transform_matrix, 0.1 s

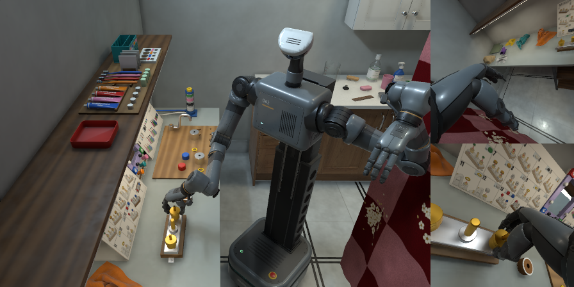R 563 -191 84, 1 1 -100, 46 -89 0, 42, tips 16 17 123, 26 76 125, 6 75 125, -13 42 56. L 266 441 545, 0 0 -100, -100 0 0, 96, tips 17 13 122, 29 -106 123, 6 -107 125, -18 -107 121. Base. Camera 1125 593 1158, -58 -56 -60, -69 72 0
right matrix: 0.890 0.456 0.011 0.563 0.456 -0.890 0.007 -0.191 0.013 -0.001 -1.000 0.084; gripper: 0.042; thumb: 0.016 0.017 0.123; index: 0.026 0.076 0.125; middle: 0.006 0.075 0.125; ring: -0.013 0.042 0.056
left matrix: 0.001 -1.000 0.000 0.266 -1.000 -0.001 -0.003 0.441 0.003 0.000 -1.000 0.545; gripper: 0.096; thumb: 0.017 0.013 0.122; index: 0.029 -0.106 0.123; middle: 0.006 -0.107 0.125; ring: -0.018 -0.107 0.121
base: 0.000 0.000 0.000

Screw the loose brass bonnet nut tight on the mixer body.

right matrix: 0.625 0.781 0.007 0.563 0.781 -0.625 0.010 -0.192 0.012 -0.001 -1.000 0.084; gripper: 0.049; thumb: 0.016 0.013 0.123; index: 0.026 0.079 0.125; middle: 0.006 0.078 0.125; ring: -0.014 0.042 0.056
